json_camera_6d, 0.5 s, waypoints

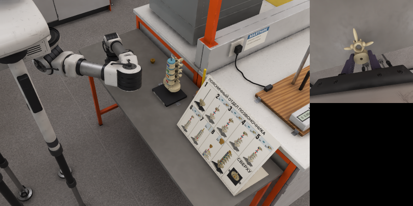R -202 -146 1588, -1 66 75, 46 67 -58, 39. Base. Camera 1171, 1 -66 -75
{"arm": {"position": [-0.202, -0.146, 1.588], "rotation": [0.888, -0.342, 0.306, 0.459, 0.673, -0.580], "gripper": 0.039}, "base": [0.000, 0.000, 0.000]}

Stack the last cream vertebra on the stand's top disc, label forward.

{"arm": {"position": [-0.084, -0.231, 1.439], "rotation": [0.862, -0.378, 0.338, 0.507, 0.652, -0.563], "gripper": 0.036}, "base": [0.000, 0.000, 0.000]}
